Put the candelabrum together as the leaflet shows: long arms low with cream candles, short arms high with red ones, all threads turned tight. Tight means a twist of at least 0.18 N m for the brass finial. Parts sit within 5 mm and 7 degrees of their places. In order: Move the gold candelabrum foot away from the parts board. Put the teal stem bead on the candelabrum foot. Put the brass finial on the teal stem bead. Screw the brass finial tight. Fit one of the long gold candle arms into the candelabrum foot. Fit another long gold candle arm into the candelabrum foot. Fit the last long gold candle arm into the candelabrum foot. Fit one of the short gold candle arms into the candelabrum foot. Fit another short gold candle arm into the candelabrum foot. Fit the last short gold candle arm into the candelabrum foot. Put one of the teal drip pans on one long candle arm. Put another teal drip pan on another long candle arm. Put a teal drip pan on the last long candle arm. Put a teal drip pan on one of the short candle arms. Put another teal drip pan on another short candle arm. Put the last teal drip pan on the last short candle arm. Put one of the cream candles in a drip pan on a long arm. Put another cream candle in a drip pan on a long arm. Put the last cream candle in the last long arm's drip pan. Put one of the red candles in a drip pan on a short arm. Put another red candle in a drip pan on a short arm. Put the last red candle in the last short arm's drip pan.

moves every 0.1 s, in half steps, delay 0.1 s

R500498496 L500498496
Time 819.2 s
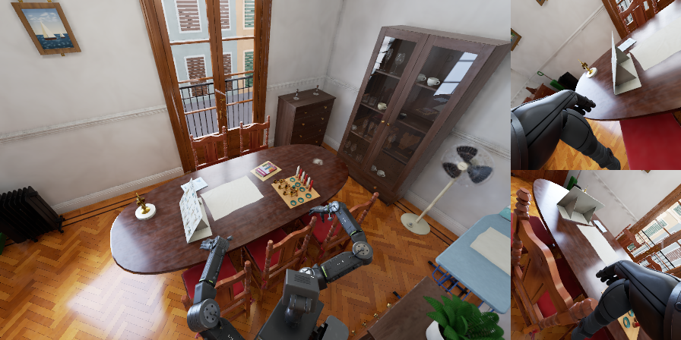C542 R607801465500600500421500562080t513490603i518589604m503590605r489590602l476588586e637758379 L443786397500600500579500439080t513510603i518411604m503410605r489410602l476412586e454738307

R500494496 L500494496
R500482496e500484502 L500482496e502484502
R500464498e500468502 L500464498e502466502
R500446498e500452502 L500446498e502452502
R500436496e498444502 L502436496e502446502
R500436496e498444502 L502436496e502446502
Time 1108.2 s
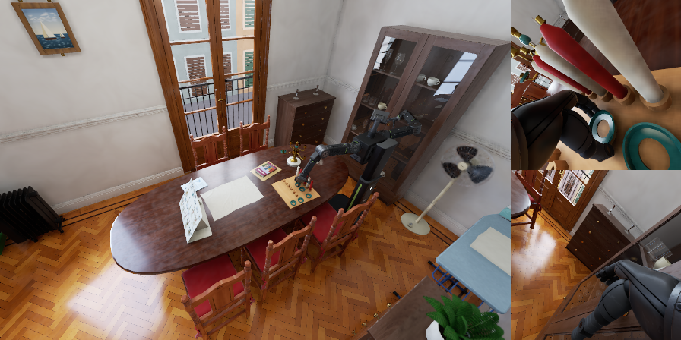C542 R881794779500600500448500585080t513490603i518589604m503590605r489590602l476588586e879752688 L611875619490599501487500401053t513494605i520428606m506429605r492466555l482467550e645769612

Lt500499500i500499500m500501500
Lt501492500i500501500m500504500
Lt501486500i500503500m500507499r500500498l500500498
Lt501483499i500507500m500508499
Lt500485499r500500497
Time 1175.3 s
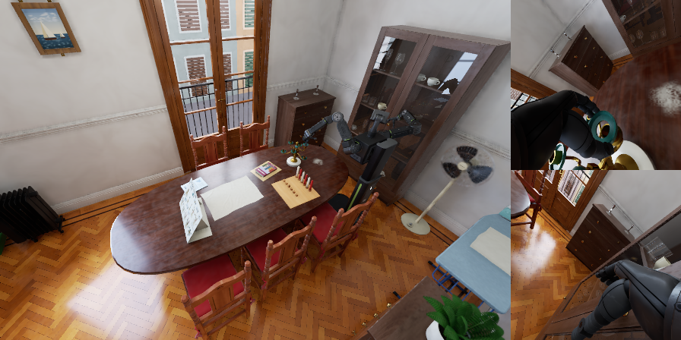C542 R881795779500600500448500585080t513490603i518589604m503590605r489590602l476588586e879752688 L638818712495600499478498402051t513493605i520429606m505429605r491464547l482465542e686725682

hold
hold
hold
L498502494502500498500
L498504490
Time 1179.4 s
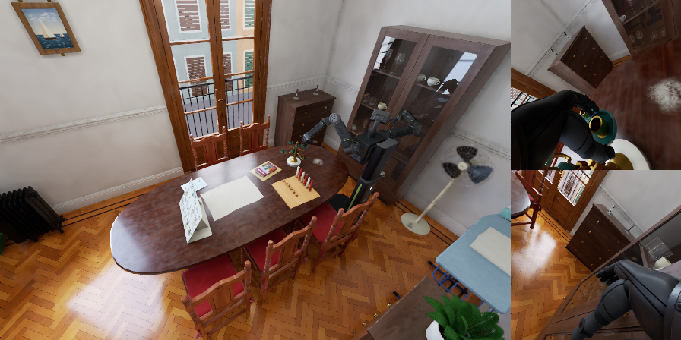C542 R881795779500600500448500585080t513490603i518589604m503590605r489590602l476588586e879752688 L637825710497600500478499402063t512499604i520422605m505423605r491465548l482465543e681728682

Lr500501504l501501505
L500496498l500501504
L498476496r501501503l500500503
L498452496
L500438496r500500502l500500501
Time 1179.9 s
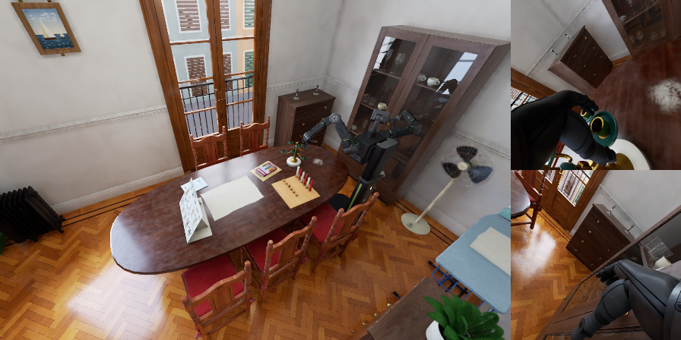C542 R881795779500600500448500585080t513490603i518589604m503590605r489590602l476588586e879752688 L637822710497600500478499402066t512500604i520421605m505421605r492467553l482467549e682727681

L500440496r500500502l501501501
L500458498l501501501
Lr500500501
hold
hold
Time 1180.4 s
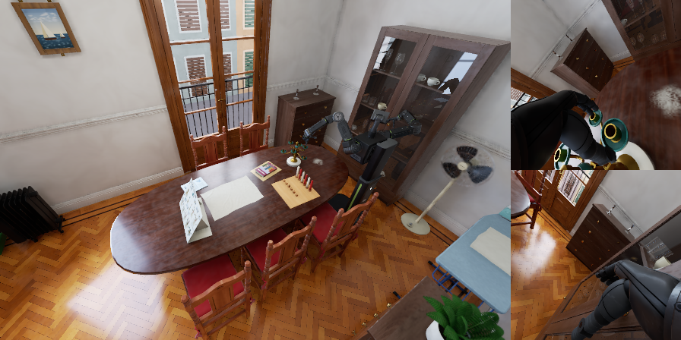C542 R881795779500600500448500585080t513490603i518589604m503590605r489590602l476588586e879752688 L637814710496600500478499402066t512500604i520421605m505421605r492467555l482467550e686724680

hold
hold
L493504478500502500500t500494500i500506500m500506500e486498486
L483508455t500488500i500511500m500511500
L470514425500504500500t500488500i500512500m500512500
L461518401500504498500t500489500i500510500m500510500
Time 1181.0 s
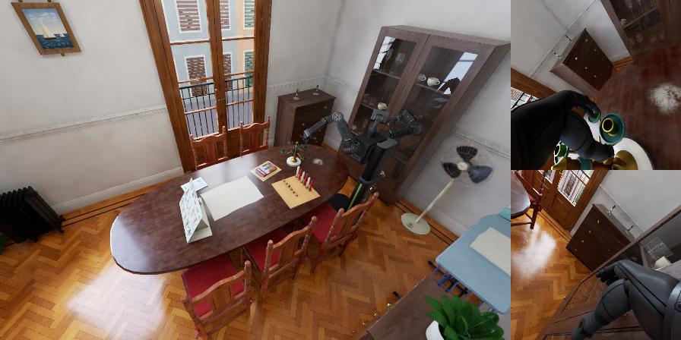C542 R881795779500600500448500585080t513490603i518589604m503590605r489590602l476588586e879752688 L635815705496600500477499403047t512491604i520431605m505431605r492467555l482467550e683723677

L456520382500504498500t501496500i500502500m500502500
L454522374500504498500t500501500i500502500m500502500
L452522372500506498500t500501500e434516440
L452524370498506498500t500495499i500504499m500504499e434520438
L452524370498506498500t500498500i500502500m500502500e436526436
